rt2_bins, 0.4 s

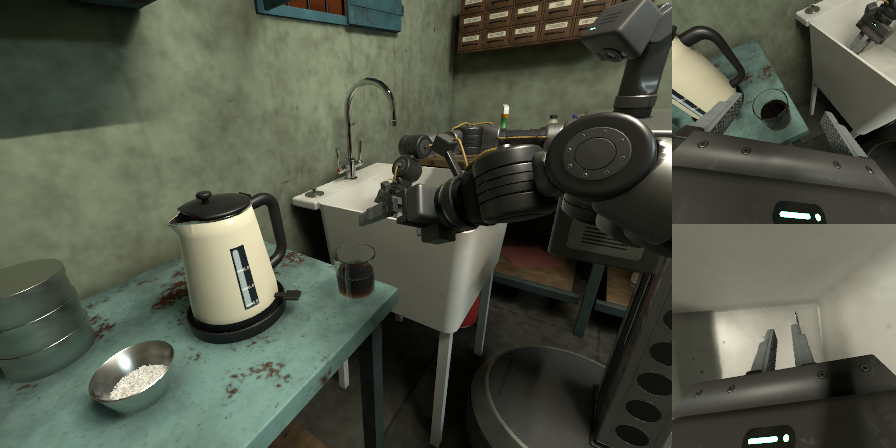R 592 112 208, 17 47 -86, 97 9 24, 22. L 333 497 431, 83 -25 -50, -46 -80 -38, 110. Camera 97 929 651, 59 -70 -40, -78 -62 -8

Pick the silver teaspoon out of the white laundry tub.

0 160 111 63 118 123 123 205 128 128 128 128 128 128 0
